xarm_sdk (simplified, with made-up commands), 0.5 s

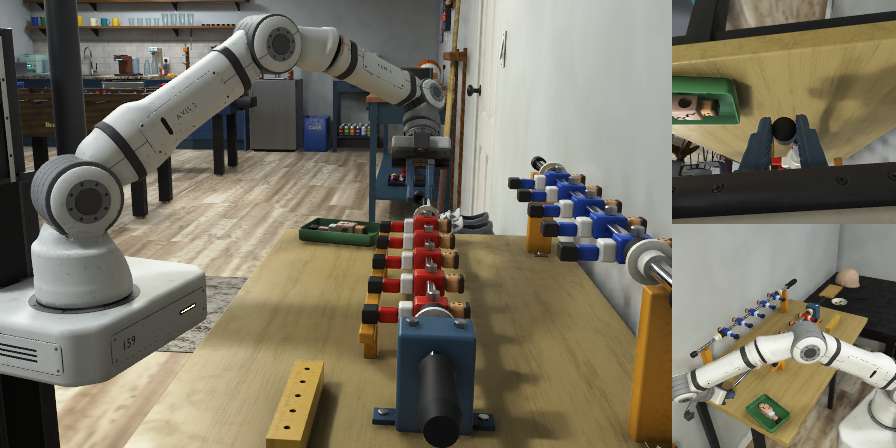R 479 431 75, 16 -64 -75, 97 24 0, 22. Camera 815 -848 331, -36 91 -23, 93 37 0
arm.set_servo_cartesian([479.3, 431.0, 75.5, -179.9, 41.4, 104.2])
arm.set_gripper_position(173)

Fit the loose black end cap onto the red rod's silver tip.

arm.set_servo_cartesian([493.8, 420.7, 74.5, -179.7, 44.5, 104.3])
arm.set_gripper_position(0)
